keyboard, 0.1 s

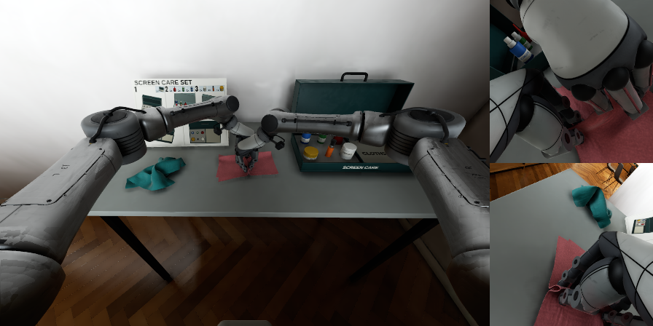R 7 497 519, 0 100 0, -100 0 0, 0, tips 17 39 135, 27 54 135, 7 55 137, -11 45 62. L 7 497 606, 0 100 0, -100 0 -3, 0, tips 16 -36 134, 27 -51 135, 7 -53 135, -11 -46 61. Base. Head 0 42. Camera 522, 0 67 74, 100 0 0

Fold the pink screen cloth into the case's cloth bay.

R> a1 r21 ring 0 1 -1 L> a1 r21 s1
